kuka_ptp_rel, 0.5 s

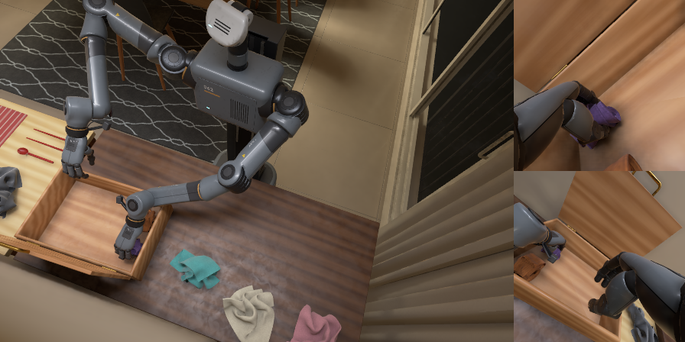R joints 70 117 -84 136 67 -34 46, 515 -357 1043, 4 1 -100, 99 12 4, 34, tips 17 22 123, 26 72 124, 6 72 125, -15 72 121. L joints 75 1 -99 52 33 -57 99, 670 -154 833, 14 1 -99, -99 -2 -14, 24, tips 17 -28 123, 25 -68 125, 6 -68 124, -14 -63 121. Torso joints 682. Base. Camera 774 319 2074, -44 -12 -89, -40 91 8

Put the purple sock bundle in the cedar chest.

R: GRIP(33.8)
L: PTP_REL {A1 -0.08, A2 -0.20, A3 -0.06, A4 -0.37, A5 0.01, A6 0.17, A7 -0.06}
L: GRIP(33.0)
L: SET_thumb({thumb_x 0.1, thumb_y 6.9, thumb_z 0.2})
L: SET_index({index_x 0.0, index_y -4.8, index_z 0.6})
L: SET_middle({middle_x 0.0, middle_y -5.7, middle_z 0.1})
L: SET_ring({ring_x -0.9, ring_y -9.7, ring_z 0.3})
